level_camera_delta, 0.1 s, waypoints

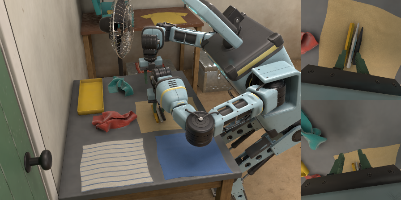R -9 696 1305, 1 100 1, 99 -1 17, 40. L 25 751 1120, -5 97 24, 98 1 17, 28. Base. Camera 1554, -1 53 85, 100 2 0

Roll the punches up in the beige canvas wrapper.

R500500500500499499500 L501474489501499499499 B500500500
